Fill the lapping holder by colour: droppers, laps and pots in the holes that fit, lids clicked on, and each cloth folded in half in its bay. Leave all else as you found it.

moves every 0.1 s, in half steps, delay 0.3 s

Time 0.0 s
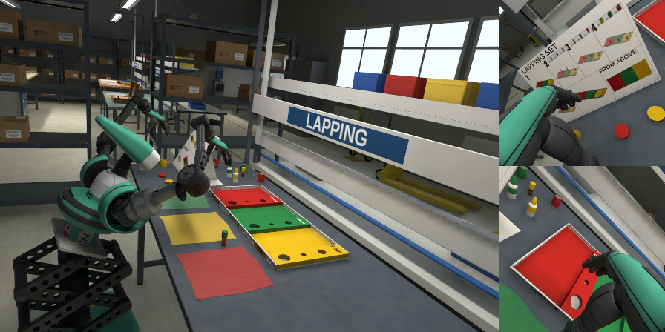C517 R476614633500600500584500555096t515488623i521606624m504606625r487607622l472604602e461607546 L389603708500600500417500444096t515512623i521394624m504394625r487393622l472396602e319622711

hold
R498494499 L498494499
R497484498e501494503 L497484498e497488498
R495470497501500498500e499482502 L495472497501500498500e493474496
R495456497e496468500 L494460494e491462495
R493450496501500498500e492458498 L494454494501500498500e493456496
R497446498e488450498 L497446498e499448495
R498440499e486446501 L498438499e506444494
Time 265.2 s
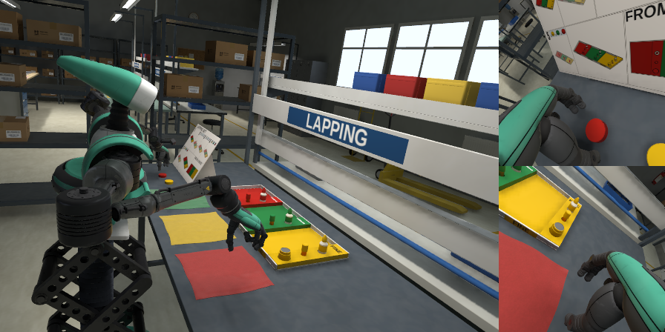C517 R510627469500600500594500533060t515509624i523585625m507584625r490540566l478539560e429578399 L397647708499600501481500402068t515495624i524412625m506411625r490460566l478461559e338560631

hold
L500500500t500497500i500503500m500503500
L499504502t501495500i500502500m500502500
L500508504t501491500i500504500m500504500r500500498l501500499
L499510506t500498500i500501500m500501500r499500500l500500501
L499510506t500502500r500500501
R500498500 L497510505499500497500r500500501l500500501
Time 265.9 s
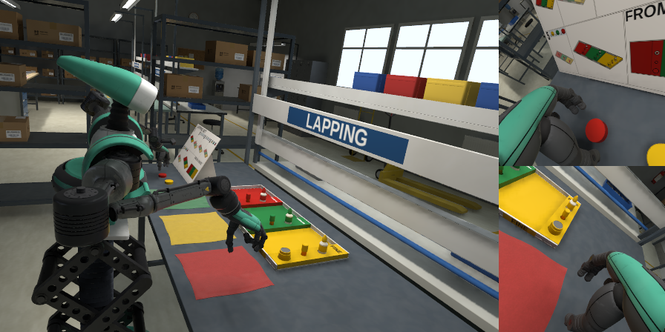C517 R510627469500600500594500533060t515509624i523585625m507584625r490540566l478539560e429578399 L397648708499600500481500402063t515491624i524414625m506413625r490460566l478461559e338560631

L500510504
L499510502
L499512502
L499512502
L499512502
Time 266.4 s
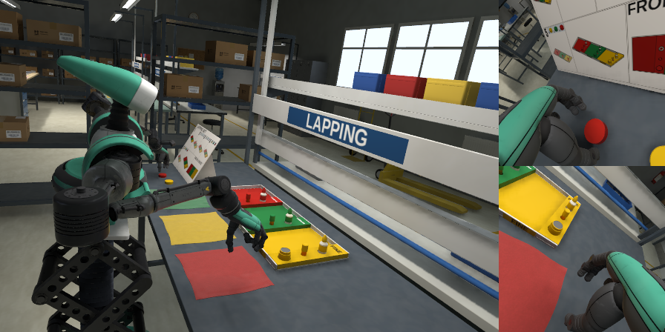C517 R510627469500600500594500533060t515509624i523585625m507584625r490540566l478539560e429578399 L397651710501600500481500402062t515492624i524415625m506414625r490460566l478461560e339562632

L500512500
L500512500
L502512501
L500510500
L500510500
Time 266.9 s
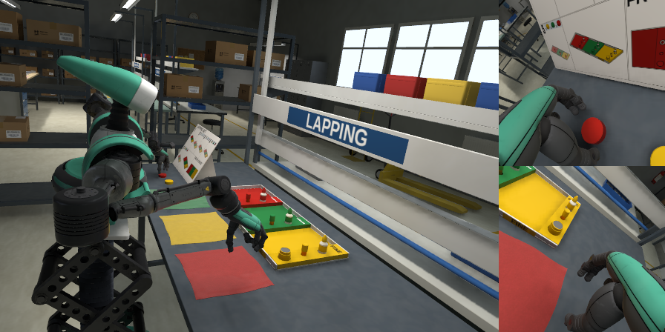C517 R510627469500600500594500533060t515509624i523585625m507584625r490540566l478539560e429578399 L397654710501600500481500402062t515492624i524415625m506414625r490460566l479461560e340563633

L500512500
L500512500
L500512500
L500508500
L500504500
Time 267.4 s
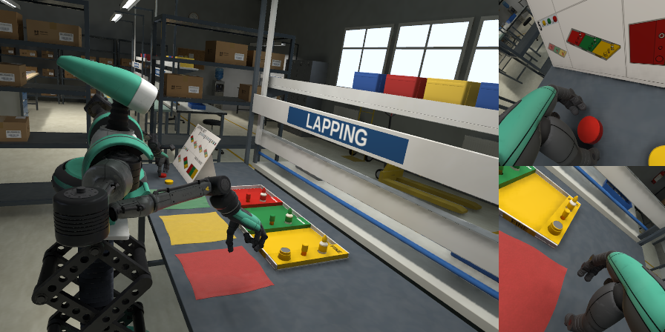C517 R510627469500600500594500533060t515509624i523585625m507584625r490540566l478539560e429578399 L397657710501600500481500402062t515492624i524415625m506414625r490460566l479461560e341564634

L500502500
L500502500
L500504500
R500500500
L500504500
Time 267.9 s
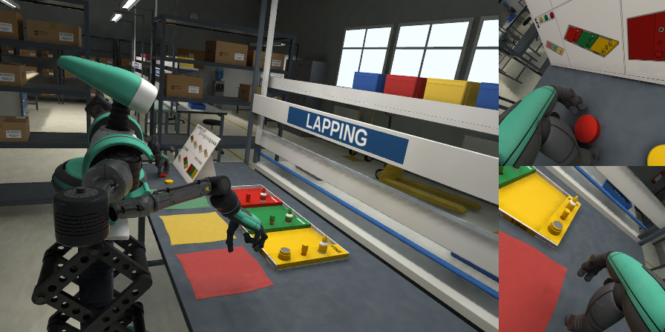C517 R510627469500600500594500533060t515509624i523585625m507584625r490540566l478539560e429578399 L397659710501600500481500402062t515492624i524415625m506414625r490460566l479461560e341565634

hold
L500504500
hold
L498504499
Lm500500501
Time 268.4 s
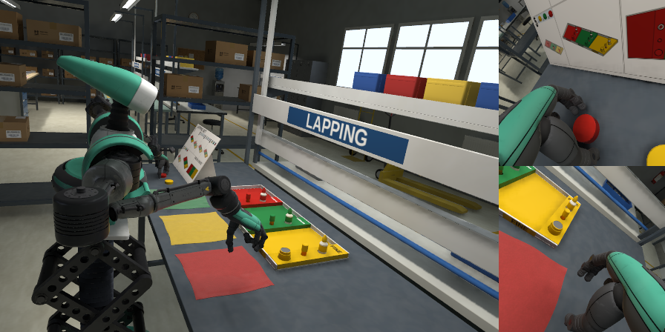C517 R510627469500600500594500533060t515509624i523585625m507584625r490540566l478539560e429578399 L397659710501600500481500402062t515492624i524415625m506414625r490460566l479461560e342565635

hold
L500500500
hold
hold
hold
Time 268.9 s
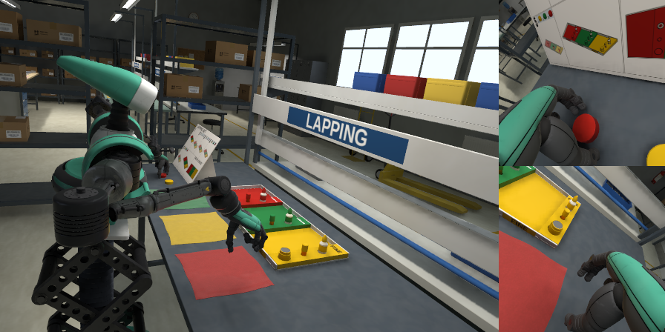C517 R510627469500600500594500533060t515509624i523585625m507584625r490540566l478539560e429578399 L397660710501600500481501402063t515492624i524415625m506414625r490460566l479461560e342565635

Lm501500500
hold
L500500500t500495500i500505500m500505500
L500498500t500494500
L501496498i500505500
Lt500495500i500505500m500505500
Lt500496500i500505500m500505500
Lt500496500i500505500m500505500
Lt500496500i500505500m500505500
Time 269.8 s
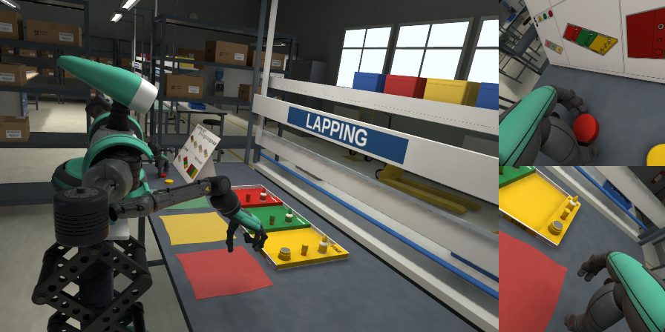C517 R510627469500600500594500533060t515509624i523585625m507584625r490540566l478539560e429578399 L397659710501600500481500402051t515486624i524421625m506420626r490460566l479461560e342565634

Lt500496500i500505500m500505500
Lt500496500i500505500m500505500
Lt500501500i500505500m500501500
Lt500494499i499502499m500503499r500500499
Lt501485498i499505499m500506498r500500497l500500497
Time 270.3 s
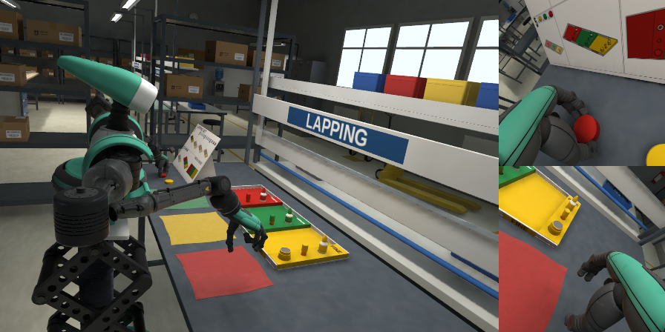C517 R510627469500600500594500533060t515509624i523585625m507584625r490540566l478539560e429578399 L397659710501600500481500402040t515482624i524428626m506427626r490460566l479461560e342565634

Lt501482497m500507498l501500497
Lt501486497m500506498r500500497
Lt501486498i499508499m500508498r500500497l501499498
Lt501486497i499508498l501500498
L501490498r500500497l500500498
L500478496500502500500t501485497r500500497l500500498
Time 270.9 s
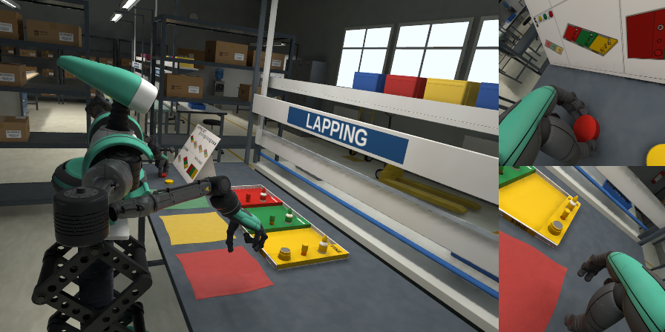C517 R510627469500600500594500533060t515509624i523585625m507584625r490540566l478539560e429578399 L397659710501600500481500402038t516480624i524428626m506427625r490460562l479460556e342565634

L502460492
L507448488499504502500r500499497l500499498
L513442477499506502500
L521442463500508500500
L532450447500510500500t500485497r500499499l500499498
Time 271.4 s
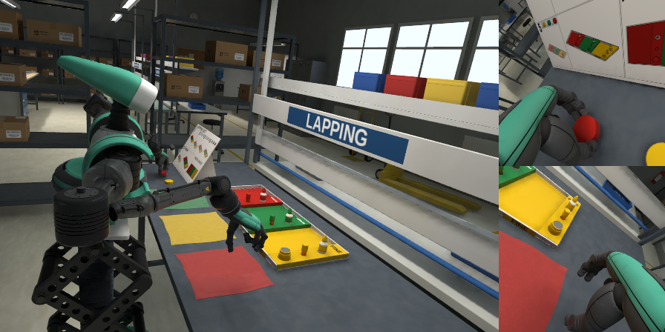C517 R510627469500600500594500533060t515509624i523585625m507584625r490540566l478539560e429578399 L397654709500600500480500402038t515481624i524429625m506427625r490460559l479460554e340563633

L542462434500512500500t500484497
L546472427499512502500t501482496i499508498m500509497r499499499
L547474425500514500500t501480496i499509499m500510497r499499499
L548474424498514499500t502479495i499509498r500498499
L546474423498514499500
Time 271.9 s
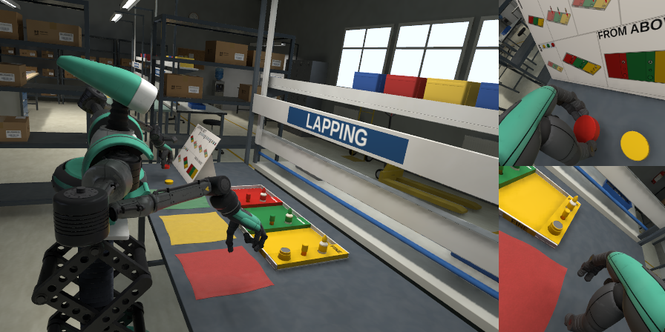C517 R510627469500600500594500533060t515509624i523585625m507584625r490540566l478539560e429578399 L406641695499600501471500404037t515480624i524429625m506427625r490459557l478458551e336556627

L550478425497514501500r500499500e491502495
L552480428497516501500
L561486433500518500500
L565492438500518500500t501481496m499510497
L570496441498520499500t501486497i499506499m499508498
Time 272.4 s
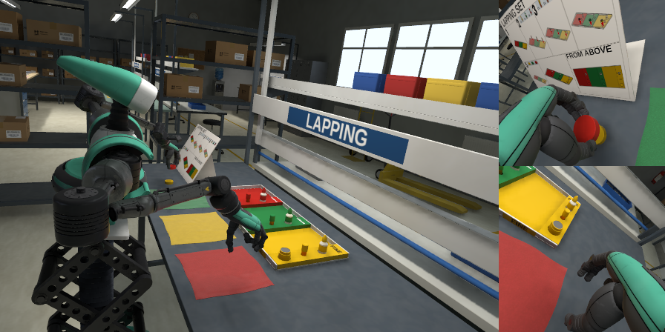C517 R510627469500600500594500533060t515509624i523585625m507584625r490540566l478539560e429578399 L418635676500600500459500409037t515480624i524429625m507427625r490457556l478458551e334555625

L574496443498520499500
L574496443500520500500
L574496443500520500500
L574496443500522500500
L574496443498522499500
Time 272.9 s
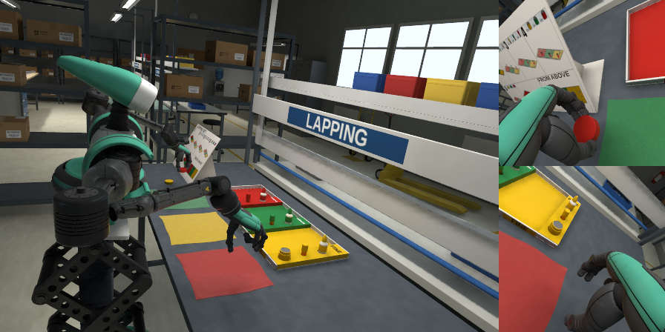C517 R510627469500600500594500533060t515509624i523585625m507584625r490540566l478539560e429578399 L436633661500600500445500417038t515480624i524429625m506427625r490457556l478458551e340560632

L574496443498520499500
L573496445500520500500
L575496446500520500500
L575498446500520500500
L576500447501520498500
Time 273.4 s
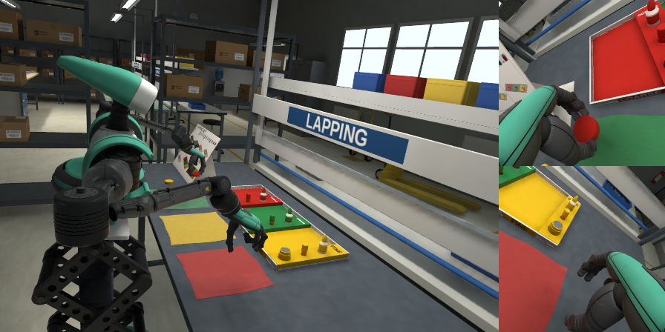C517 R510627469500600500594500533060t515509624i523585625m507584625r490540566l478539560e429578399 L455632646500600500431500428038t515480624i524429625m506427625r490457556l478458551e353573642

L579504450501520498500
L580510456501518498500
L582514461500516500500e588558499
L583516464500516500500t500484497i500507499
L583516464501518498500t500483497
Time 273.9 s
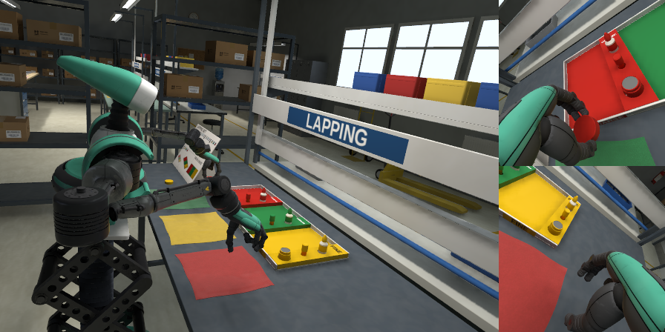C517 R510627469500600500595500533060t515509624i523585625m507584625r490540566l478539560e429578399 L472632635500600500420500440038t515480624i524429625m506427625r490457556l478458551e369588646

L574518466501516498500t501481496i499509498m500510497
L564514472501512498500t501480496i498510498m500511497
L549510479499508497500
L534506485499506497500
L518502492500504500500t502479495i499509498
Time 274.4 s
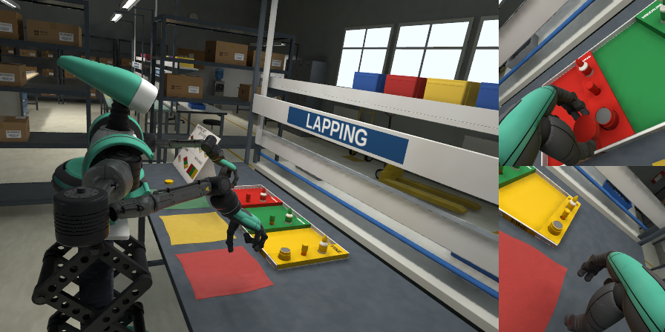C517 R510627469500600500595500533060t515509624i523585625m507584625r490540566l478539560e429578399 L494637625499600500412499452037t515480624i524429625m506427625r490457556l478458551e393602644

L506500497500502500500
hold
hold
hold
L500502500t502473493i499512497m500513496
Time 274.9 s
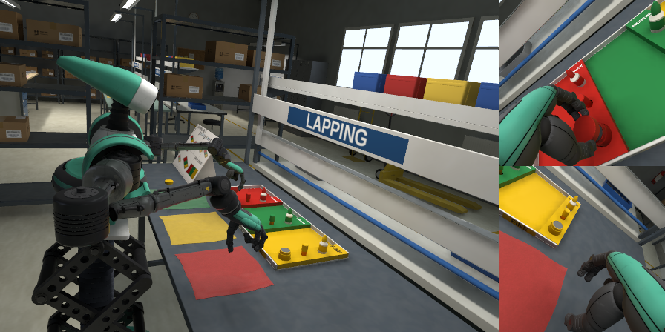C517 R510627469500600500594500533060t515509624i523585625m507584625r490540566l478539560e429578399 L499638623500600500411500455037t515480624i524429625m506428626r490457556l478458551e397604642

L501506503t502471492i499513497m500514495
L501510503
L501512503
L501512503
L501512503
L499512502
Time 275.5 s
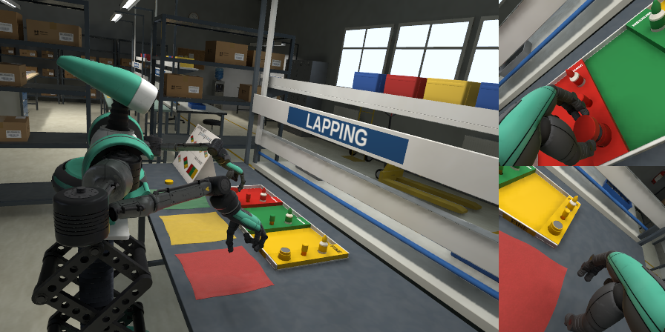C517 R510627469500600500594500533060t515509624i523585625m507584625r490540566l478539560e429578399 L499639623500600500411500455036t515480624i525430625m506428625r490457556l478458551e397604642

L499512502
L499510502
L500510500
L500508500t504471491
L500508500
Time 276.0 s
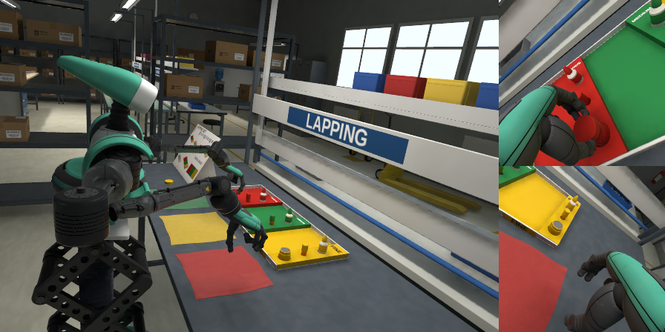C517 R510627469500600500594500533060t515509624i523585625m507584625r490540566l478539560e429578399 L499643624500600500411500455036t514480624i525430625m506428625r490457556l478458551e397605642

L500506500
L500506500t503472492i497514496m500515495
L500504500
L500504500
L500506500
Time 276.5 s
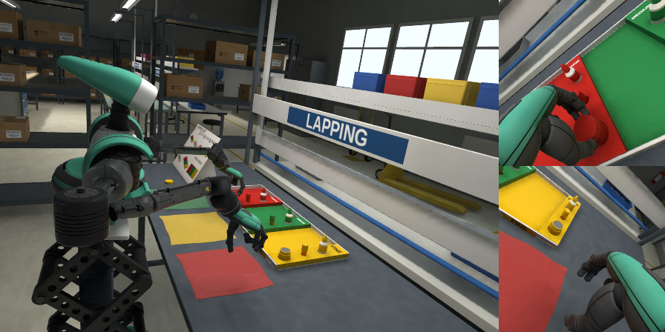C517 R510627469500600500594500533060t515509624i523585625m507584625r490540566l478539560e429578399 L499645624500600500411500455036t516479624i525429626m506427625r490457556l478458551e396606642

L500506500t501479495i499510498m500511497
L500506500t500480495m500510497
L500504500
L500504500
L500502500
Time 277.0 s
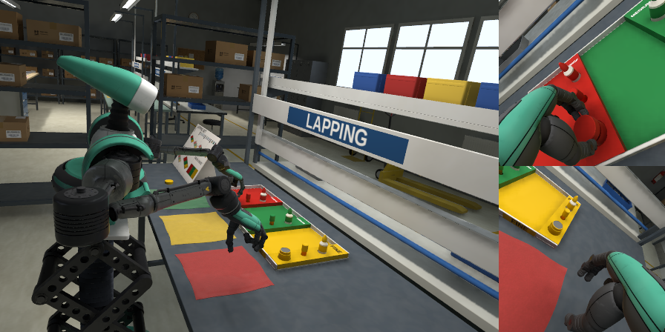C517 R510627469500600500594500533060t515509624i523585625m507584625r490540566l478539560e429578399 L499646624500600500411500455037t516480624i523429625m506428625r490457556l478458551e396606641

L500504500
hold
L498504499
L498504499
L500506500
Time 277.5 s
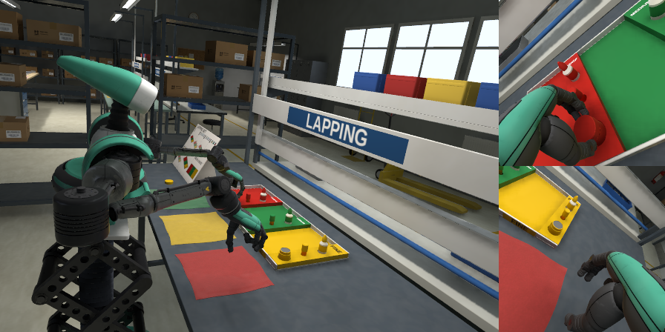C517 R510627469500600500594500533060t515509624i523585625m507584625r490540566l478539560e429578399 L499647624500600500411500455037t516480624i524429626m507427625r490457556l478458551e396607641

Lt501477494i499511497m499512496
L500500500t502473493i498513497m499514496
Lt502472492i498514497
Lm500514496
Li499514496
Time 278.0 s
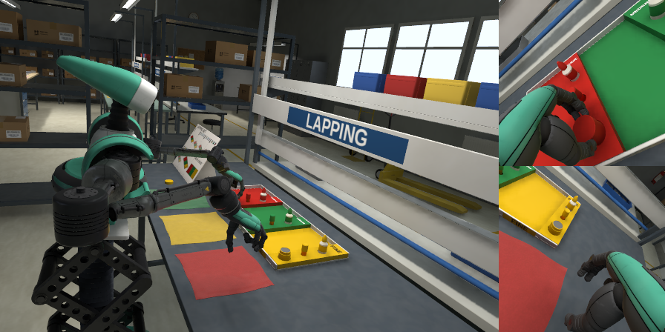C517 R510627469500600500594500533060t515509624i523585625m507584625r490540566l478539560e429578399 L499648624500600500411500455036t515480624i524430625m506428625r490457556l478458551e396607641

hold
hold
Lt502469491i498514496m500515495
L500504500t502468490
L500510500i498515496m500516495
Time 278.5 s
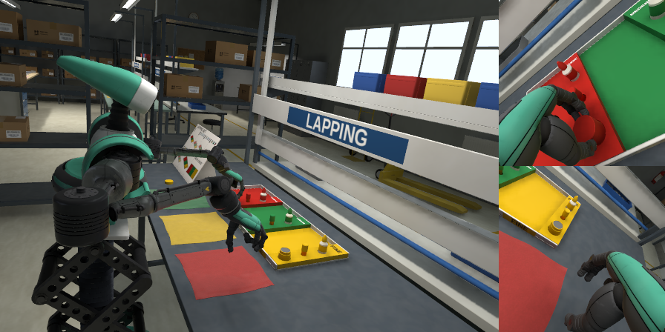C517 R510627469500600500594500533060t515509624i523585625m507584625r490540566l478539560e429578399 L499648624500600500411500455036t515480624i524430625m506428625r490457556l478458551e396607641

L500516500
L497520501
L497524501
L499528502
L499530502
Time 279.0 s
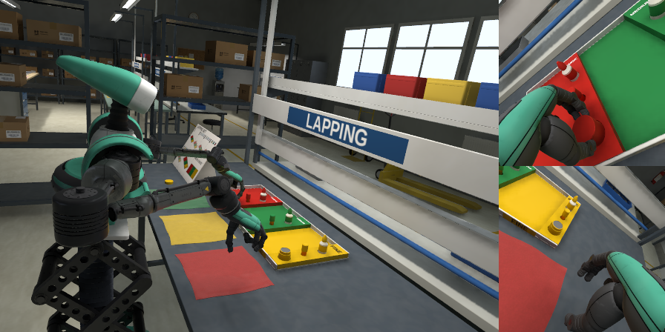C517 R510627468500600500594500533060t515509624i523585625m507584625r490540566l478539560e429578399 L499648623501600500411501455036t515479624i525430625m507428625r490457556l478458551e396607641

L497532501
L497534501
hold
L497536501
hold
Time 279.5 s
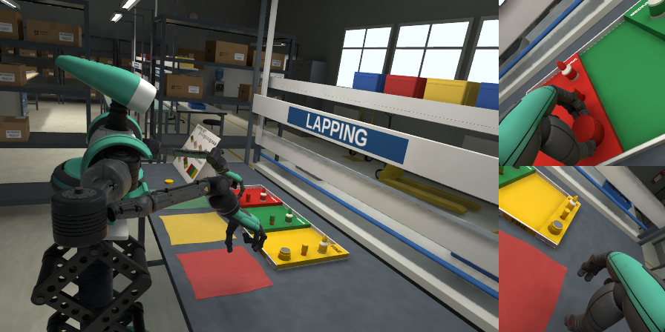C517 R509627468500600500594500533060t515509624i523585625m507584625r490540566l478539560e429578399 L499649623502600500411502455035t514480624i525431625m507428625r490457556l478458551e396607641

L497536501
hold
L497536501
hold
L497536501
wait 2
L496530502
L496522502t503470492i498512497m499513496
L496518502t503473493i498510498m499512497
L497512501t503475494
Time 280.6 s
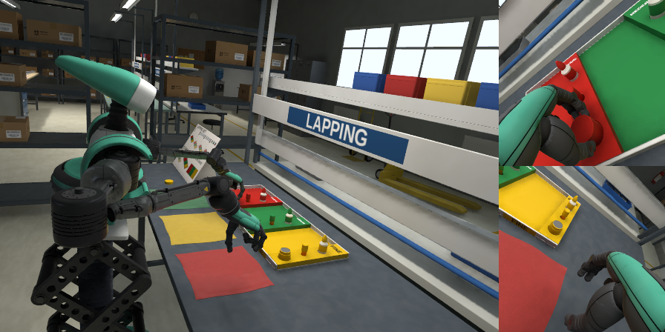C517 R509627468500600500594500533060t515509624i523585625m507584625r490540566l478539560e429578399 L499649623502600500411502455035t514480624i525432625m507429624r490457556l478458551e396608641

L497508501t503476494i498509498m500511497
L497506501t502480496i498508499m500509498
L497504501i499508498
L497500501
hold
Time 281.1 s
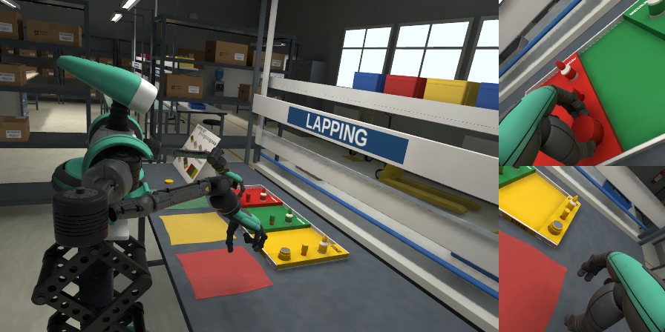C517 R510627469500600500595500533060t515509624i523585625m507584625r490540566l478539560e429578399 L499649623501600500411501455036t514480624i524431625m506428625r490457556l478458551e396607641

L499498502
Lt501483497i498507499m500509498
Lt501485497i498506499m500508498
Lt501486497
hold
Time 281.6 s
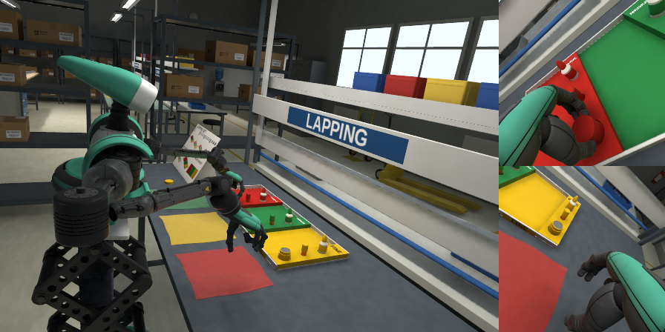C517 R510627469500600500594500533060t515509624i523585625m507584625r490540566l478539560e429578399 L499649624500600500411500455036t514480624i524430625m506428625r490457556l478458551e396607641

hold
L500502500t500493499i500503499m500504499
L500504500t500499500i501500500m500501500
Lt500501500i500499500m500499500
Lt500501500i499498500m500498500
Lt500501500i499497500m500497500
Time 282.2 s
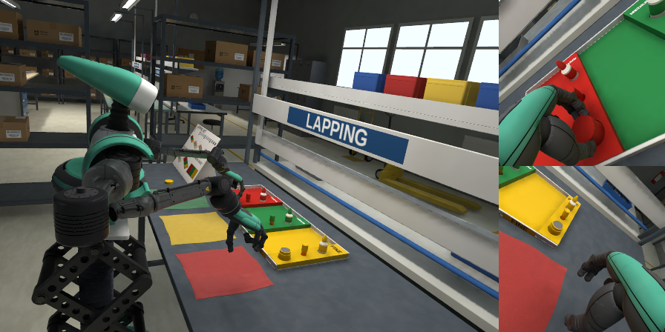C517 R510627469500600500594500533060t515509624i523585625m507584625r490540566l478539560e429578399 L499649623500600500411500455038t514482624i524430625m506428625r490457556l478458551e396607641

L499500502t500502500i500497500m500497500
L499490502t500507500i500490500m500492500r500502503l500501503
L500478500t500511500i500487500m500489500r500503504
L500462500t501508500i500489500r500502506l501502506
L498452499r500500504l500501504
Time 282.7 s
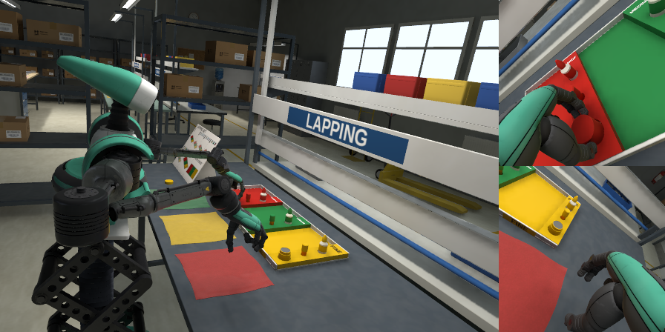C517 R510627469500600500594500533060t515509624i523585625m507584625r490540566l478539560e429578399 L499649624500600500411500455047t514485625i524425625m507423625r490457557l478459551e396607641

L489444503500498500500r500500503l500500503
L480446507500496500500r500500502l500500502
L461460517502492501500r500500502
L442474525502490501500r500500502
L431484528499488502500r500500502l501500501
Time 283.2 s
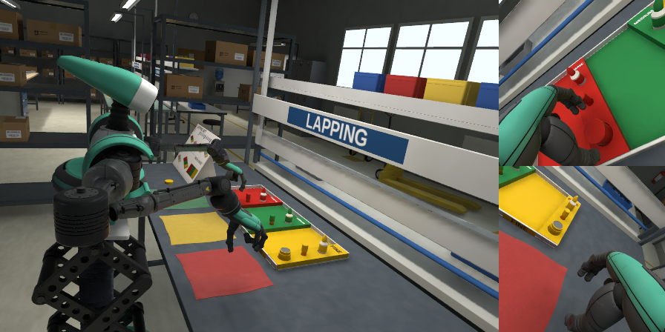C517 R510627469500600500594500533060t515509624i523585625m507584625r490540566l478539560e429578399 L498638624500600500411500454064t515493625i524414625m507414625r490459563l478460557e396605642

L429488528499486502500l501500501
L437490526499488502500
L446492522500490500500
L461494517500492500500l500500501
L472496512499494502500
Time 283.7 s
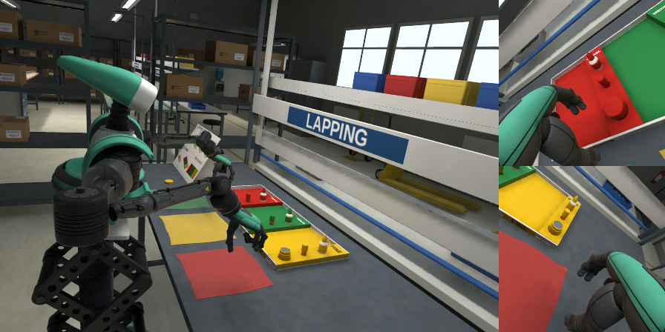C517 R510627469500600500594500533060t515509624i523585625m507584625r490540566l478539560e429578399 L481632631500600500417500445065t515493625i524414625m507414625r490459566l479461559e381596646

L485498505
hold
hold
hold
L492500507500498500500
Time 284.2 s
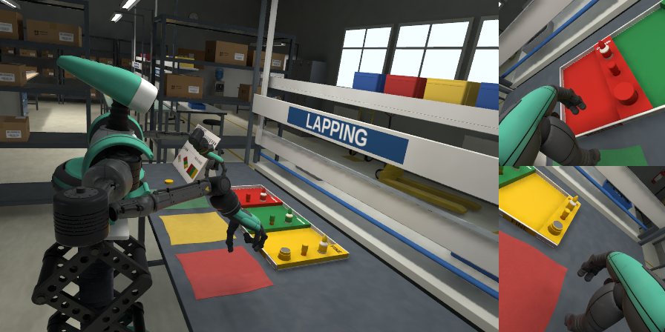C517 R510627469500600500594500533060t515509624i523585625m507584625r490540566l478539560e429578399 L475631634500600500419500441065t515493625i524414625m507414625r490459566l479461560e374592647

L480502514500494500500
L467502522500490500500
L456504528500488500500
L444504537500484500500
L433504545500482500500
L429504547500480500500
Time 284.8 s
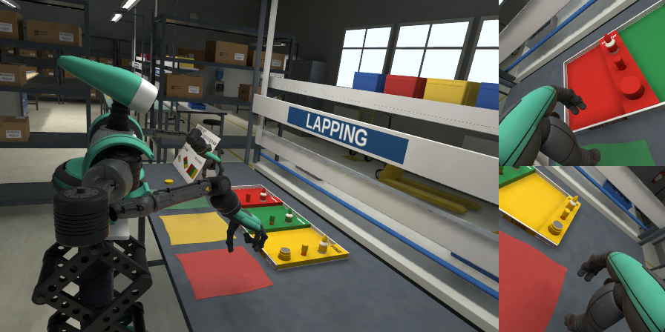C517 R510627469500600500594500533060t515509624i523585625m507584625r490540566l478539560e429578399 L469632638499600500422500437065t515493625i524414625m507414625r490459566l479461560e367587646

L429506547500480500500
L429506547500480500500e442438469
L429504547500480500500
L429504547500480500500
L429506547500480500500
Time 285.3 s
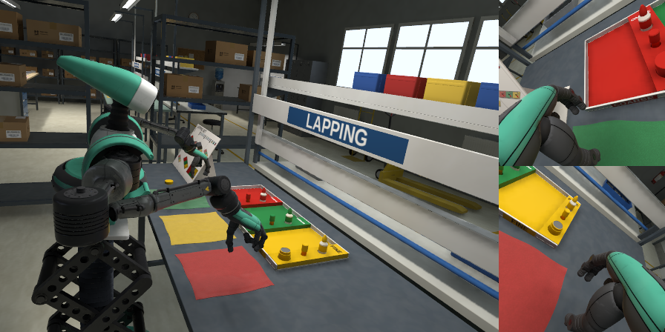C517 R510627469500600500594500533060t515509624i523585625m507584625r490540566l478539560e429578399 L452633649500600500434500425065t515493625i524414625m507414625r490459566l479461560e351570641

L429506547500480500500
L431508548500480500500
L435512550500480500500
L440520553500482500500
L445528556502484501500
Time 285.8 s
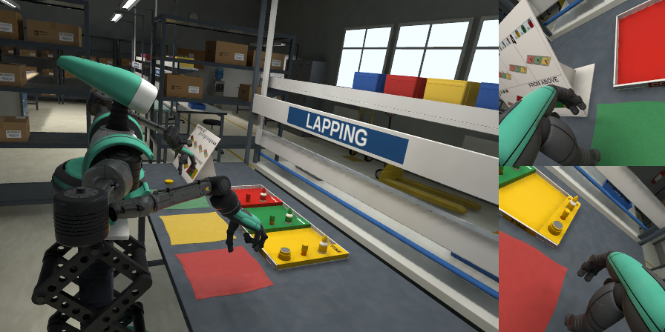C517 R510627469500600500594500533060t515509624i523585625m507584625r490540566l478539560e429578399 L436635660500600500447500415065t515493625i524414625m507414625r490459566l479461560e342559633

L449534556502486501500
L453536558500486500500
L453538558500486500500
L457534551500488500500
L465528542502490501500
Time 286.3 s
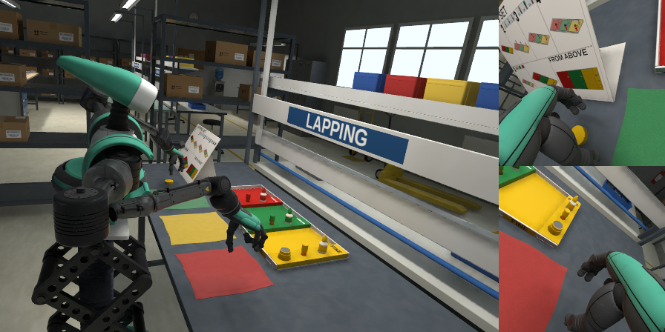C517 R510627469500600500594500533060t515509624i523585625m507584625r490540566l478539560e429578399 L420642675500600500461500408065t515493625i524414625m507414625r490459566l479461560e338554628

L475520532502492501500
L483514522500494500500
L490506513500496500500
hold
L500500500
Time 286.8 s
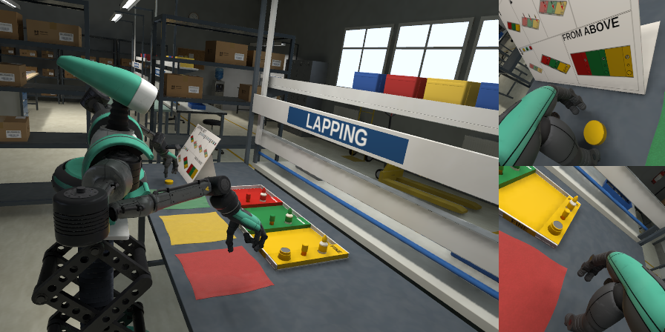C517 R510627469500600500594500533060t515509624i523585625m507584625r490540566l478539560e429578399 L412649686500600500468500405065t515493625i524414625m507414625r490459566l479461560e339556629

L501500498
hold
L501502498t500498500i500501500m500501500
L501508498t500493500i500504500m500503500r500500499l500500498
L501518498t500498500i500501500m500501500r500501500l500501500
L501526498t500501500r500500501
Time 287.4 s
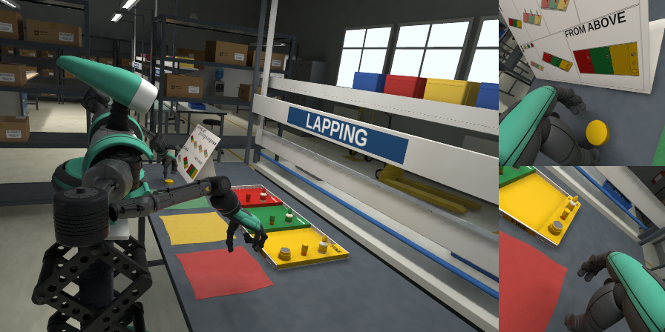C517 R510627469500600500594500533060t515509624i523585625m507584625r490540566l478539560e429578399 L412649686500600500469500405065t515493625i524414625m507414625r490459566l479461560e339556629

L498530499r500500501
L500530500i500499500
L500526500
L500520500
L498514499
